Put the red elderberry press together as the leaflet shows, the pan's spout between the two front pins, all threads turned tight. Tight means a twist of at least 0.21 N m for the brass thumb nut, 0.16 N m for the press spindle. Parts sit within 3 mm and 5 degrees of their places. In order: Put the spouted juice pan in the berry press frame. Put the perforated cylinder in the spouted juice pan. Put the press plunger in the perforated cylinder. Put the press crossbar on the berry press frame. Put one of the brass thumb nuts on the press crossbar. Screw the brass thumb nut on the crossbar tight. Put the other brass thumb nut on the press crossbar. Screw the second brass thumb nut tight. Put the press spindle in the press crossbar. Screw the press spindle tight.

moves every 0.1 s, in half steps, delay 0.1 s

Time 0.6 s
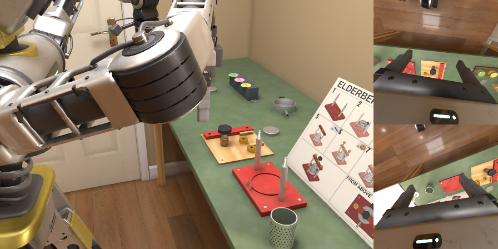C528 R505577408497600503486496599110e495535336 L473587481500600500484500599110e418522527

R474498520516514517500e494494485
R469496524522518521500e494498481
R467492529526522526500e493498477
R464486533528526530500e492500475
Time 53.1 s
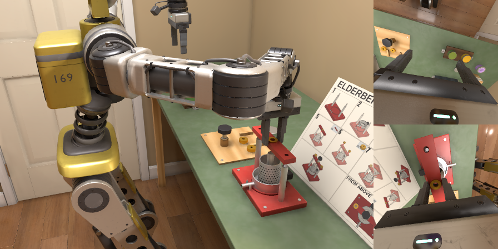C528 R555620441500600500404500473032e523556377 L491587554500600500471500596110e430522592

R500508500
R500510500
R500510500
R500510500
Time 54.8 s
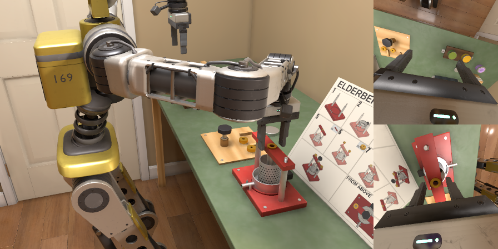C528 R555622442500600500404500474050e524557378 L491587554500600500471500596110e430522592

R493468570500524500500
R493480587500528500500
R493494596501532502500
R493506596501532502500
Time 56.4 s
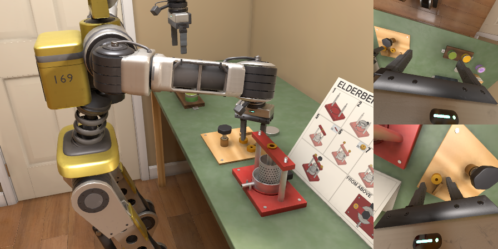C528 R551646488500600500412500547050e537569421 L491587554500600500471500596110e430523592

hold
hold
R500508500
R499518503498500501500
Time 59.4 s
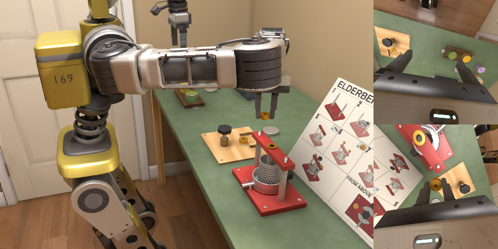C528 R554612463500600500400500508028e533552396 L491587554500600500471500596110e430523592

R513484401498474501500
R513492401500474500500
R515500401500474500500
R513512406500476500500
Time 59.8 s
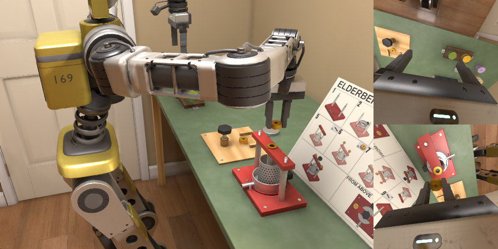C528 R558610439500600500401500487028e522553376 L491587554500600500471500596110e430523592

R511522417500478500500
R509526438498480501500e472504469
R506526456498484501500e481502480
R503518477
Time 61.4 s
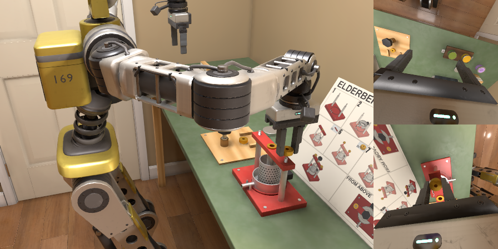C528 R560617424500600500404499471028e515556368 L491587554500600500471500596110e430522592

R500510500
R500510500
R500510500
R500512500
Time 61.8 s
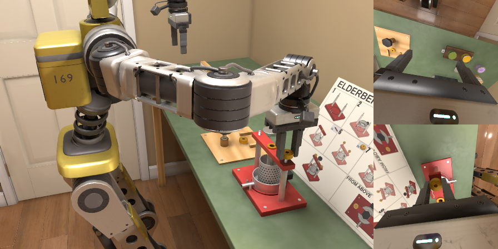C528 R560619424500600500404500471028e515557368 L491587554500600500471500596110e430522592

R500510500
hold
hold
R502502499502542499500
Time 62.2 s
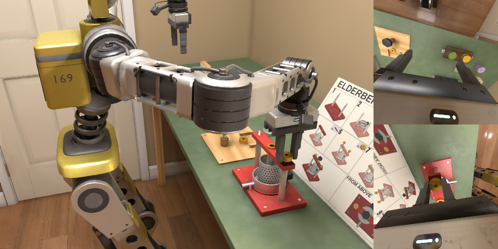C528 R560621424500600500404500471028e515557368 L491587554500600500471500596110e430522592

R503502501502584499500
R503502501500602500500
R503502501500604500500e500496500
R503502501500604500500
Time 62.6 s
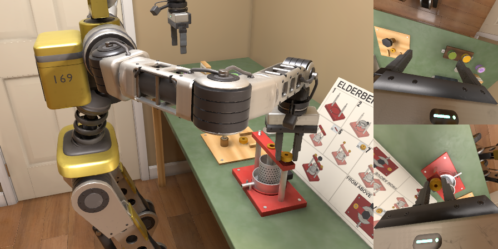C528 R560621424500600500402500519028e515558368 L491587554500600500471500596110e430522592

R503502501500604500500
R503502501502604499500
R503502501500604500500
R503502501500604500500e501496502
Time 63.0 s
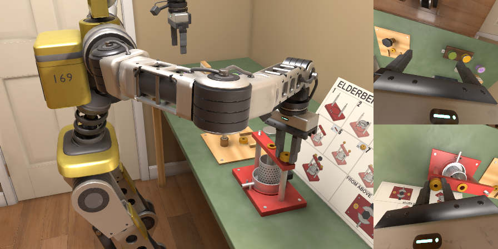C528 R559621424500600500441500581028e515558368 L491587554500600500471500596110e430522592

R503502501499604498500
R503502501499604498500
R503502501501604497500
R502502499499604498500e501494502
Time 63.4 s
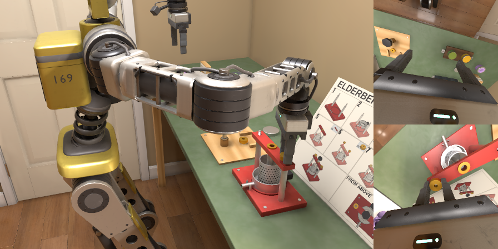C528 R559621424500600500513500599028e515557368 L491587554500600500471500596110e430523592

R502502499500604500500
R502502499500604500500
R502502499500604500500
R502502499500604500500
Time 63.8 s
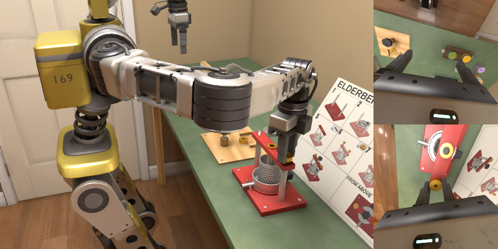C528 R559621424500600500577500563028e515557368 L491587554500600500471500596110e430522592

R502502499499604498500
R502502499499602498500e500498500
R502502499500596500500
R502502499500562500500
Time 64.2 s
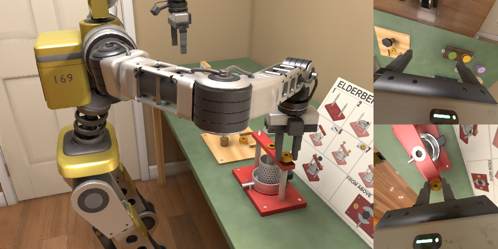C528 R560621424500600500600500493028e515557368 L491587554500600500471500596110e430522592

hold
hold
hold
R499502498500500500510
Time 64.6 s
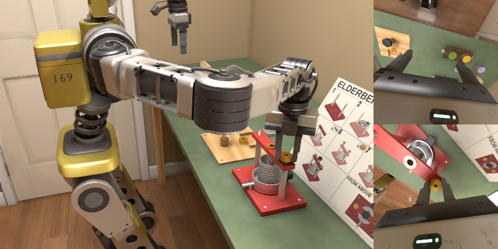C528 R560621424500600500594500466028e515557368 L491587554500600500471500596110e430522592

hold
hold
hold
R501500502500474500500
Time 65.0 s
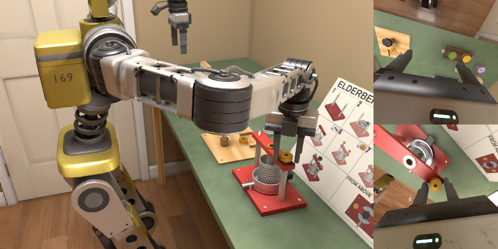C528 R560621424500600500594500466038e515557368 L491587554500600500471500596110e430522592

R501500502500432500500
R500500500500400500500e501498502
R500500500500390500500
R500498500500388500500
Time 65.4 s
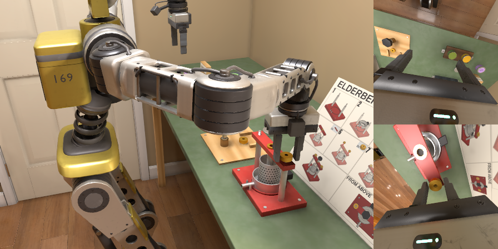C528 R560621424500600500598500518038e515557368 L491587554500600500471500596110e430522592

R500498500500388500500e501494502
R500500500500388500500
R500500500500388500500
R500502500500388500500
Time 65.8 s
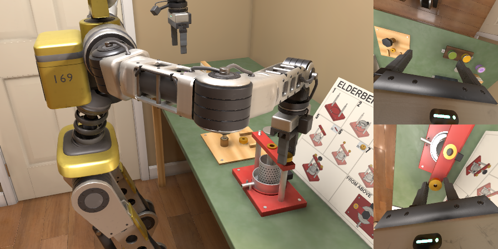C528 R560621424500600500554500584038e515557368 L491587554500600500471500596110e430522592

R500500500500388500500
R500500500500388500500e501496502
R500500500500388500500
R500500500500388500500
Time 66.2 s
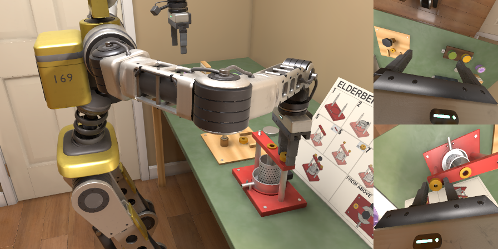C528 R560621424500600500475500597038e515557368 L491587554500600500471500596110e430522592

R499500498498388501500
R500500500500388500500
R501500502500388500500e501494502
R500500500500388500500
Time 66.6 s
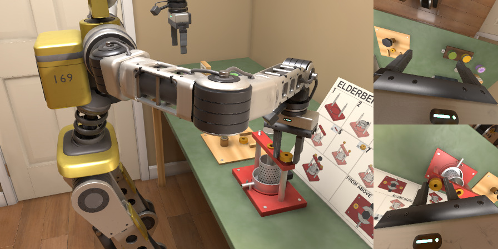C528 R560621424500600500412500547038e515558368 L491587554500600500471500596110e430522592

R500500500500386500500
R499500498500388500500
R502500499500388500500
R500500500500388500500e501494502
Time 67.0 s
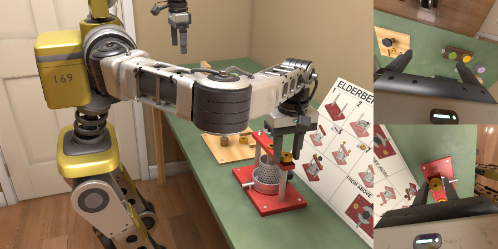C528 R560621424500600500405500468038e515558368 L491587554500600500471500596110e430522592

R500500500500388500500
R501500502499388498500
R500500500499388498500
R500500500500388500500
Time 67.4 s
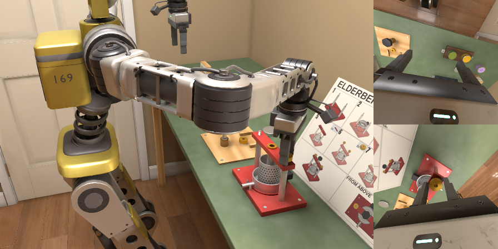C528 R560621424501600500469500405038e515558368 L491587554500600500471500596110e430522592

R500500500500388500500
R500500500500388500500e501496502
R500500500500388500500
R500500500500412500500
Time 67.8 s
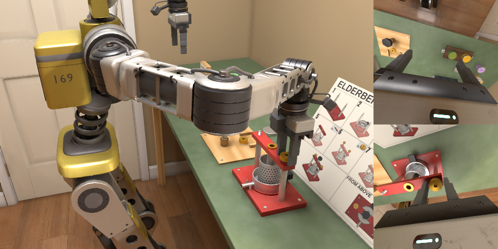C528 R560621424500600500540500408038e515558368 L491587554500600500471500596110e430522592

R500500500500456500500
R500500500500488500500
hold
R500500500500500500462
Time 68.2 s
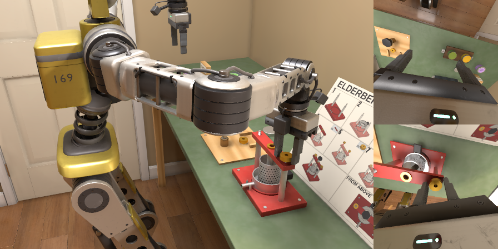C528 R560621424500600500565500424038e515558368 L491587554500600500471500596110e430522592

hold
hold
hold
R500500500500526500500
R500500500500568500500
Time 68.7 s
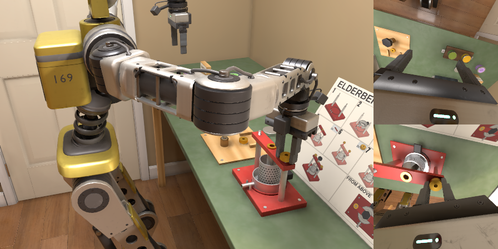C528 R560621424500600500564500423028e515558368 L491587554500600500471500596110e430522592

R500500500500600500500e501496502
R500500500500610500500
R500500500500612500500
R500500500500612500500
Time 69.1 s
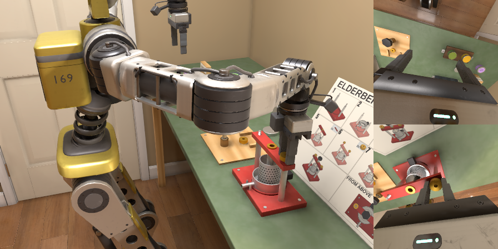C528 R560621424500600500508500400028e515557368 L491587554500600500471500596110e430523592

R500500500500612500500e500498500
R500500500500612500500
R500500500500612500500
R500500500500612500500e501496502
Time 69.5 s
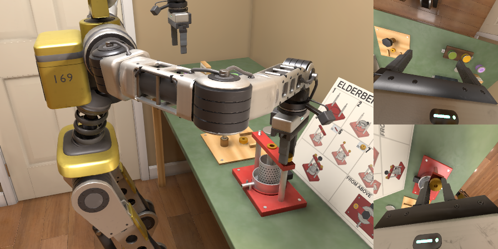C528 R560621424500600500432500426028e515558368 L491587554500600500471500596110e430522592

R501500502500614500500
R501500502500614500500
R501500502502612499500
R501500502500612500500
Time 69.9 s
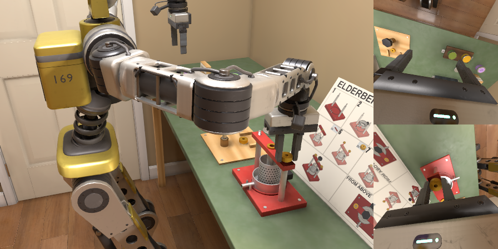C528 R560621424500600500401500510028e515558368 L491587554500600500471500596110e430522592

R501500502500612500500e500498500
R501500502502612499500
R503500501500612500500
R503500501499612498500e501494502
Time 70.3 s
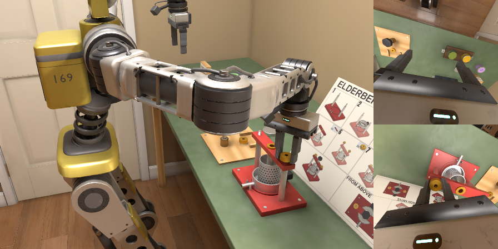C528 R559621424500600500432500573028e515558368 L491587554500600500471500596110e430522592

R503500501499612498500
R503500501499612498500
R503500501499612498500
R502500499499612498500
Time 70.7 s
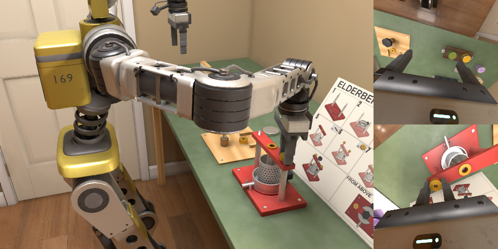C528 R559621424500600500507500600028e515557368 L491587554500600500471500596110e430522592

R502500499499612498500e501494502
R502500499499612498500
R502500499500614500500
R502500499500614500500
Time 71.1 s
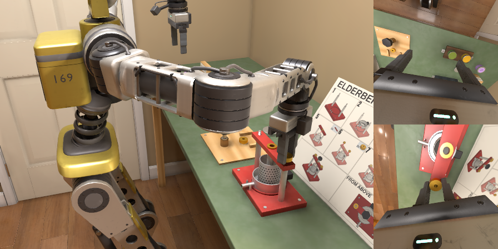C528 R560621424500600500578500563028e515557368 L491587554500600500471500596110e430522592

R502500499499612498500
R502500499499612498500e501496502
R502500499500588500500
R502500499500544500500
